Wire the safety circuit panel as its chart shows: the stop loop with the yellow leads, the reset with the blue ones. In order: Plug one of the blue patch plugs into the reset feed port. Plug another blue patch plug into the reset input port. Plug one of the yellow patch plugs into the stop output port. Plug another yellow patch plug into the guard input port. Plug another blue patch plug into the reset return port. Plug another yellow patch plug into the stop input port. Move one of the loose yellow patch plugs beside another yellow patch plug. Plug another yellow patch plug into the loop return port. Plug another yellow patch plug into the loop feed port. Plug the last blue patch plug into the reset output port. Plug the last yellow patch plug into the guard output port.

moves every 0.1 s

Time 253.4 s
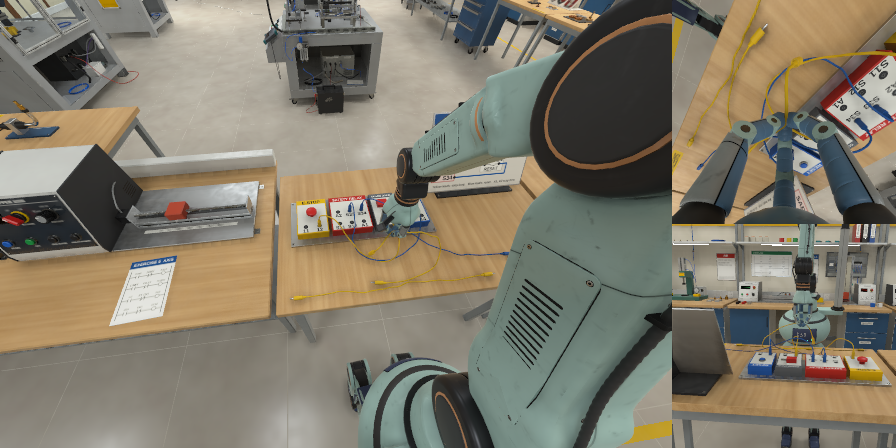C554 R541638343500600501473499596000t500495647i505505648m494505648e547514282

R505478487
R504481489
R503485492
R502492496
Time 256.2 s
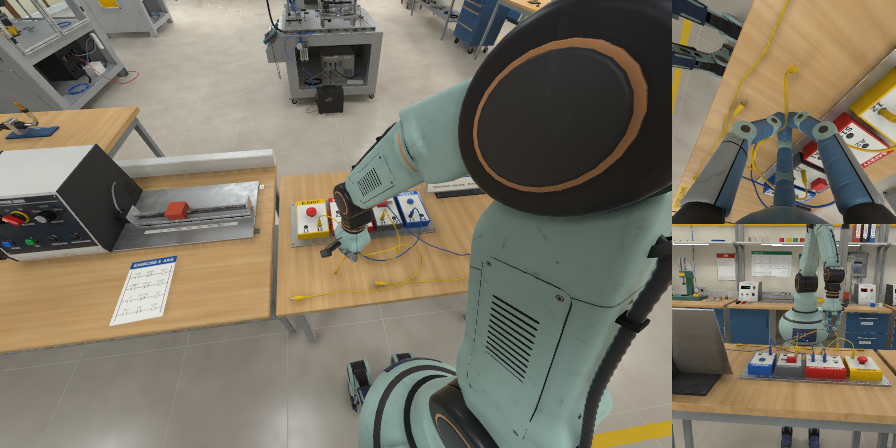C554 R510649329501600500480500598000t500496647i505505648m494505648e535516283

R506521499500501501500
R510520500
R512518501500501500500
R513517501
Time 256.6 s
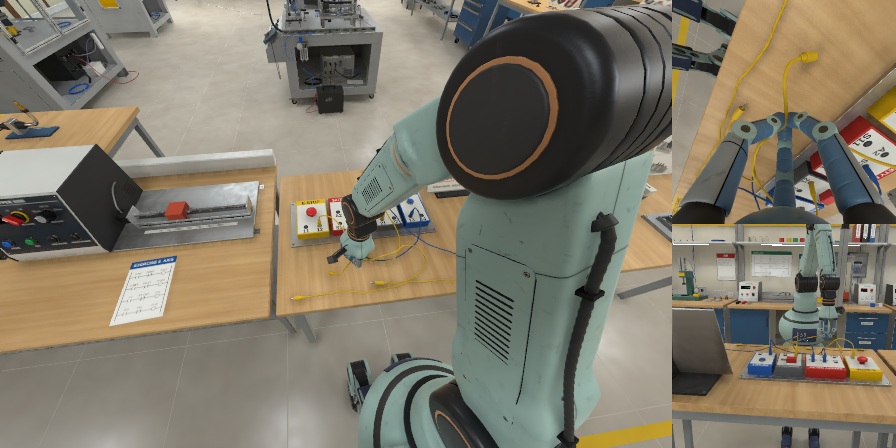C554 R514657329500600500481500598000t500496647i505505648m494505648e534519289

R514517501
R515517501
R516517501
R516516502
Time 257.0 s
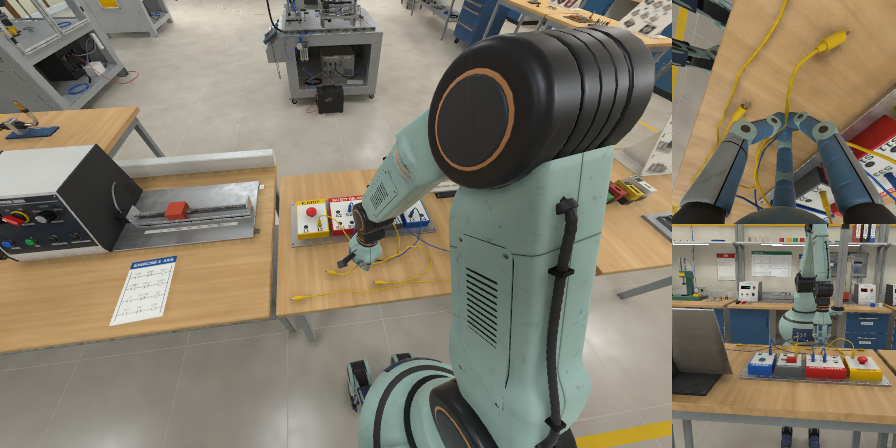C554 R521665330500600500481500598000t500496647i505505648m494505648e535523294

R516515502
R516514502
R517514502
R516513502
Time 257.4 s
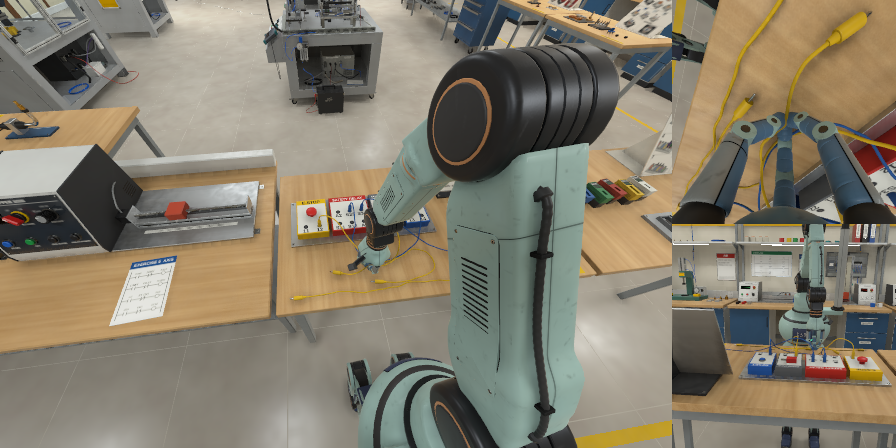C554 R528671331500600500481500598000t500496647i505505648m494505648e537527300

R514511501
R508506501
hold
R500500500
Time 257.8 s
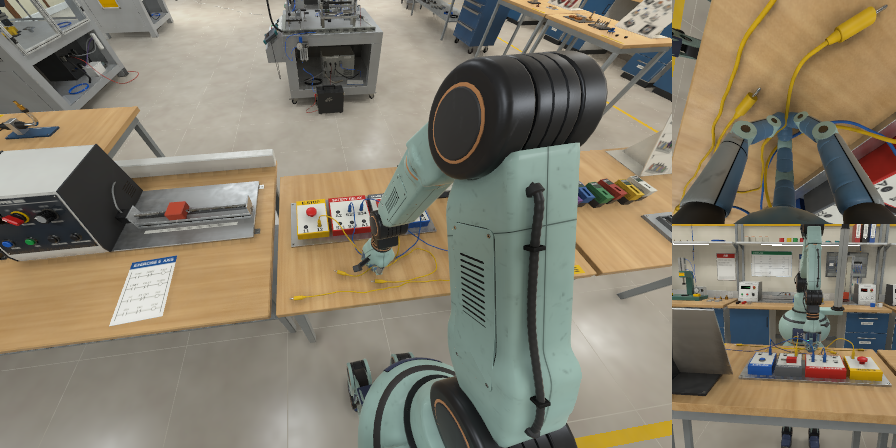C554 R530673331500600500481500598000t500496647i505505648m494505648e538529302

hold
hold
hold
Rt500515492i482487487m518488488
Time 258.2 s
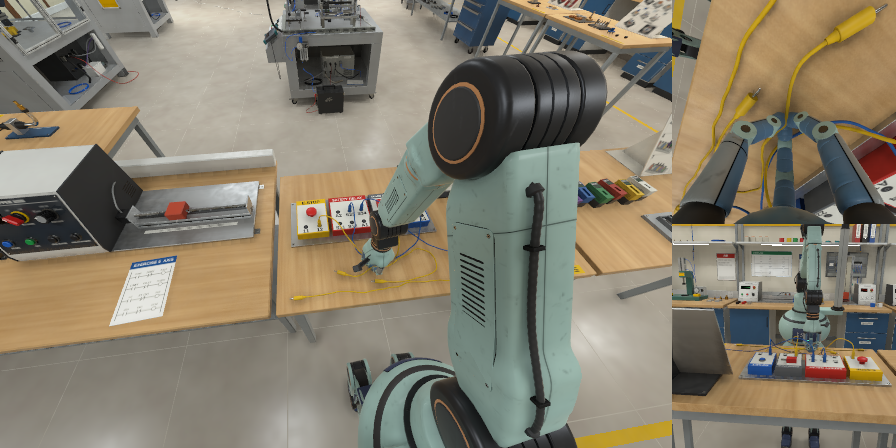C554 R530673331500600500481500598000t500496647i505505648m494505648e538529302

Rt500506495i490492492m510493492
Rt500495498i502499497m498500497
Rt500489499i508503499m493503499
Rt500489500i509504500m492504500
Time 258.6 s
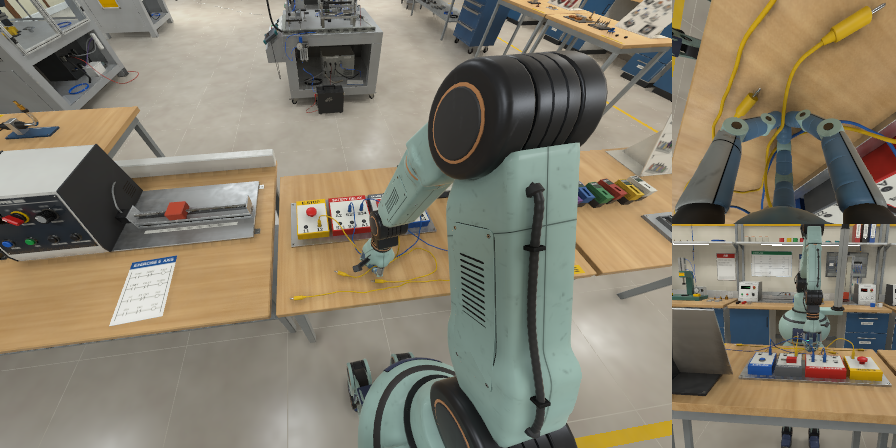C554 R530673331500600500481500598006t500488646i509506646m491505646e538529302

Rt500493501
Ri503501500
hold
Rt500496500i504502500m496502500
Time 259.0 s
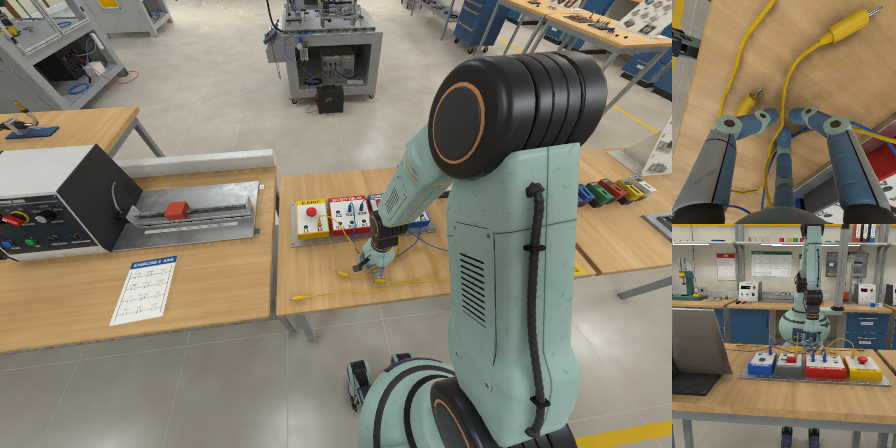C554 R530673331500600500481500598016t500484647i514508646m486508647e538529302

Rm496502500
hold
hold
R500496500t500496500i504502500m496502500
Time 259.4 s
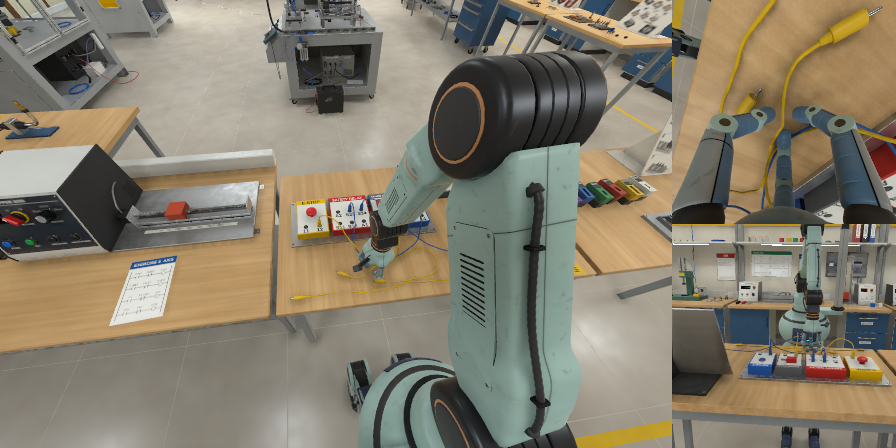C554 R530673331500600500481500598024t500480647i517510647m483510647e538529302

R500487500
R500478499499502500500t500492500i507504500m493504500
R498471500497507499500
R495474500495513499500
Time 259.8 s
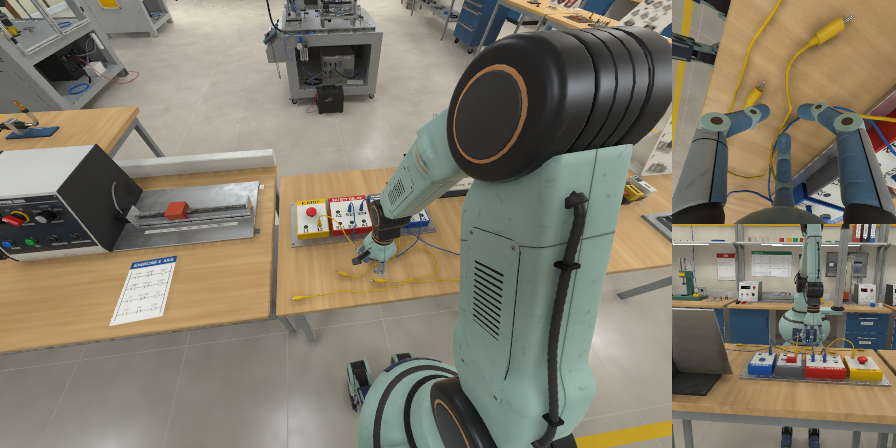C554 R530663331500600497488503599039t500472647i524513647m476514646e539523296

R492488501492520500500
R491499501490524501500t500499500i502501500m498501500
R491503501489526502500t500499500
R492503501489526502500t500498500i502501500
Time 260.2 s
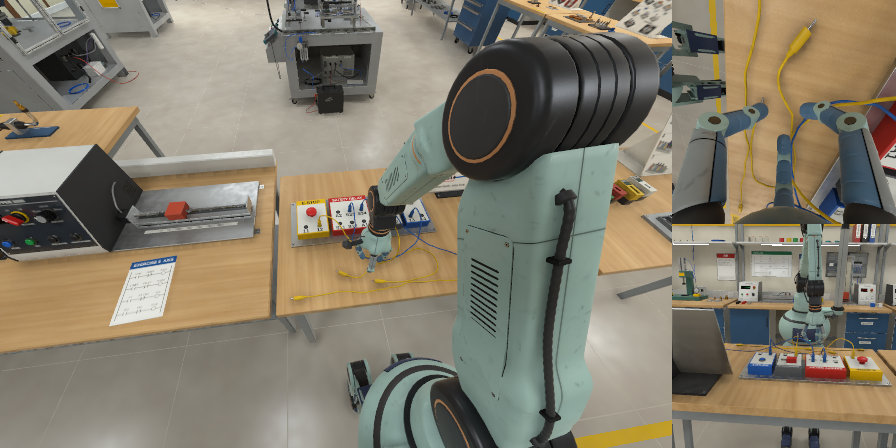C554 R526662331496599483524517596043t500471647i526514647m474515647e539524297

R492503501490527503500i501501500m499501500
R492503500490527505500i501501500m499501500
R492504499491526506500t500499500
R492504500492526507500t500499500i501501500m499501500
